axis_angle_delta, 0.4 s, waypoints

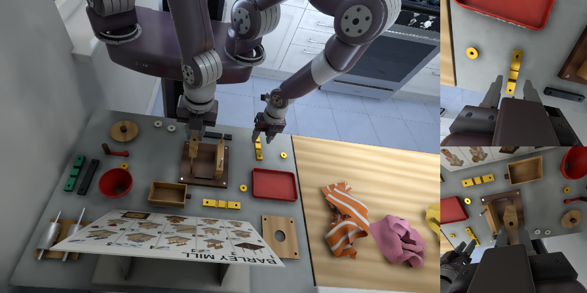R 312 70 211, 0 0 -100, 0 -100 0, 21. L 183 316 59, 0 0 -100, 7 -100 0, 46. Base. Camera 684 82 716, -56 10 -83, -5 99 15

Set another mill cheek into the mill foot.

right position: 0.0 -0.2 -7.2; rotation: 0.41 -0.91 0.00 0.4; gripper: 0.0
left position: 0.0 0.0 0.0; rotation: 0.61 0.61 0.50 0.1
base: 0.0 0.0 0.0
